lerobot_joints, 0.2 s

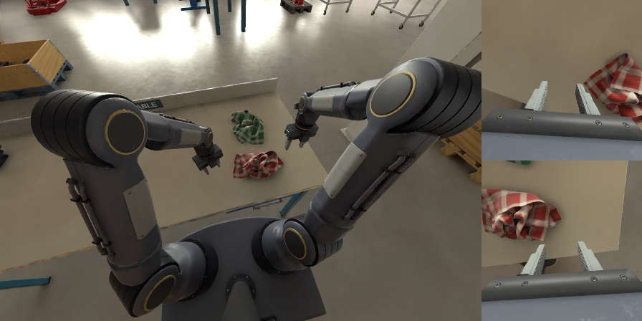R joints -9 20 -27 105 -13 53 -8, 418 -331 1011, -1 0 -100, 0 -100 0, 55. L joints -42 42 -22 108 -4 38 53, 416 37 948, 3 -4 -100, 44 -90 5, 48. Torso joints 570. Base. Head -12 57. Camera 41 -15 1570, 53 -11 -84, -20 -98 0
{"right_j1.pos": -8.7, "right_j2.pos": 19.7, "right_j3.pos": -26.7, "right_j4.pos": 104.9, "right_j5.pos": -13.3, "right_j6.pos": 52.6, "right_j7.pos": -8.4, "right_grip.pos": 50, "left_j1.pos": -41.8, "left_j2.pos": 42.2, "left_j3.pos": -21.8, "left_j4.pos": 107.9, "left_j5.pos": -3.6, "left_j6.pos": 37.9, "left_j7.pos": 53.4, "left_grip.pos": 44, "t1.pos": 570.2, "forward.pos": 0.0, "left.pos": 0.0, "turn_left.pos": 0.0, "pan.pos": -11.6, "tilt.pos": 57.4}

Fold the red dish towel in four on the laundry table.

{"right_j1.pos": -8.7, "right_j2.pos": 19.7, "right_j3.pos": -26.7, "right_j4.pos": 104.9, "right_j5.pos": -13.3, "right_j6.pos": 52.6, "right_j7.pos": -8.4, "right_grip.pos": 50, "left_j1.pos": -44.3, "left_j2.pos": 47.9, "left_j3.pos": -21.2, "left_j4.pos": 105.1, "left_j5.pos": -0.7, "left_j6.pos": 35.5, "left_j7.pos": 59.1, "left_grip.pos": 42, "t1.pos": 570.2, "forward.pos": 0.0, "left.pos": -0.2, "turn_left.pos": 0.0, "pan.pos": -11.6, "tilt.pos": 57.4}
